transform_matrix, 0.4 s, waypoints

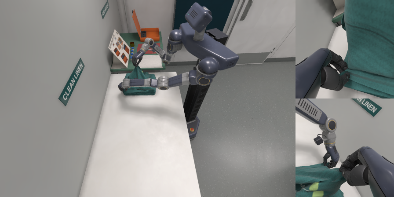R 413 -294 253, 32 13 -94, 87 36 34, 0, tips 15 53 119, 22 55 125, 3 56 125, -13 51 122, -28 53 110. L 577 -220 57, 2 -5 -100, -26 96 -6, 1, tips 16 -44 121, 21 -60 125, 4 -60 124, -13 -55 122, -27 -57 109. Base. Camera 626 716 1030, -17 -60 -78, -94 34 -5
right matrix: -0.380 0.869 0.318 0.413 0.925 0.357 0.130 -0.294 -0.001 0.343 -0.939 0.253; gripper: 0.000; thumb: 0.015 0.053 0.119; index: 0.022 0.055 0.125; middle: 0.003 0.056 0.125; ring: -0.013 0.051 0.122; little: -0.028 0.053 0.110
left matrix: -0.964 -0.264 0.018 0.577 -0.264 0.963 -0.052 -0.220 -0.003 -0.055 -0.998 0.057; gripper: 0.001; thumb: 0.016 -0.044 0.121; index: 0.021 -0.060 0.125; middle: 0.004 -0.060 0.124; ring: -0.013 -0.055 0.122; little: -0.027 -0.057 0.109
base: 0.000 0.000 0.000

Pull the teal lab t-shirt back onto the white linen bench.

right matrix: -0.380 0.869 0.318 0.414 0.925 0.357 0.130 -0.294 -0.001 0.343 -0.939 0.263; thumb: 0.019 0.067 0.111; index: 0.020 0.040 0.118; middle: 0.004 0.048 0.121
left matrix: -0.965 -0.263 0.013 0.576 -0.263 0.964 -0.047 -0.219 0.000 -0.049 -0.999 0.063; gripper: 0.000; thumb: 0.018 -0.065 0.111; index: 0.020 -0.042 0.119; middle: 0.004 -0.053 0.121; ring: -0.013 -0.056 0.122; little: -0.027 -0.058 0.109
